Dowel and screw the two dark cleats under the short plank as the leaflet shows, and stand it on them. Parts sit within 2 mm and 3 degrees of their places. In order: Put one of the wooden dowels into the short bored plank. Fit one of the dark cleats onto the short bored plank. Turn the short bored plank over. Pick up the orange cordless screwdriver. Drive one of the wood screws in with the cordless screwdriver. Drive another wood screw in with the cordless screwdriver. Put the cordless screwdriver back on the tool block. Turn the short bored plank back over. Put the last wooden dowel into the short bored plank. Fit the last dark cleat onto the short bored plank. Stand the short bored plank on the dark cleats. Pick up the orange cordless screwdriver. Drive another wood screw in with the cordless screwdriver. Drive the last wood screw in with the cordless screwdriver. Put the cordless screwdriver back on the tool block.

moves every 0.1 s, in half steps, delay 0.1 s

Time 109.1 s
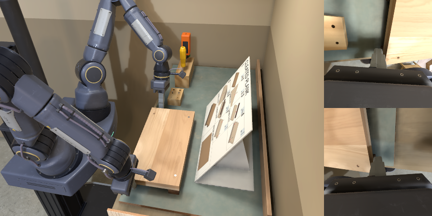C538 R466687390506595530480531407000e412570375 L488687492493595470480469407000e445578544

R493406493 L511420531504476504540
R491392491 L521416546509454505540
R489388491 L528424562513436509540
R489386489 L531430571515424511528
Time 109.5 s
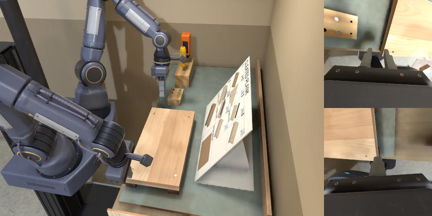C538 R465669389507595530480530407000e397567377 L490672498497596472497472404036e433571539

R485392487 L531434573515422509500
R475406474 L531432575515420509500
R466420457 L532430577515418511500
R454444442 L531432575515420511500
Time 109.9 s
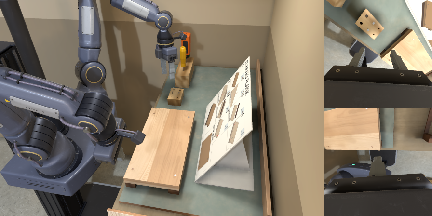C538 R462647385507595530479530407000e383567379 L497658513503598482551483416064e425568535

R450462437 L531434575515422509500
R459478450 L530436579515424509500
R475488470 L530442583515432509500
L531458593511452507500
